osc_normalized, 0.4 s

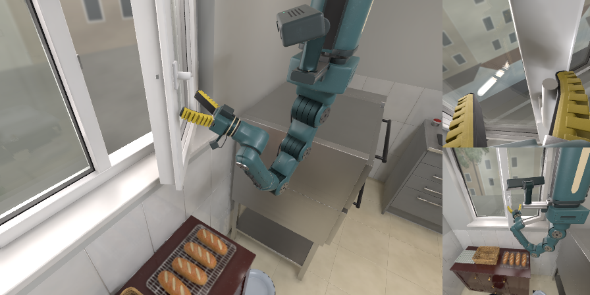R 336 -284 1677, 31 -85 42, 94 33 -3, 92. Base. Camera 818 144 1972, -68 -44 -58, -56 83 4

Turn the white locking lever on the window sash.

[-0.201, -0.094, 0.113, -0.124, 0.349, -0.165, -1.00, 0.003, 0.000, 0.002]
